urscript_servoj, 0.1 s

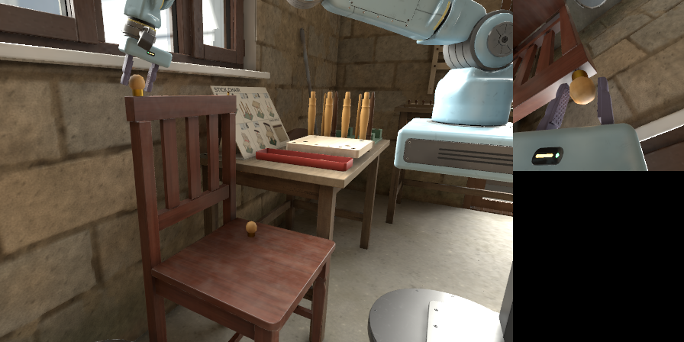R joints -33 68 -6 33 -11 73 23, 717 411 910, 24 20 -95, 23 94 26, 43. Torso joints 484. Camera 115 872 892, 49 -83 -25, -86 -51 1
servoj([-0.5710, 1.1847, -0.0971, 0.5691, -0.1971, 1.2740, 0.4087])
rq_move(102)
set_torso([0.484])

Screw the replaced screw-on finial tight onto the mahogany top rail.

servoj([-0.5539, 1.1853, -0.0224, 0.5691, -0.2701, 1.3124, -0.0267])
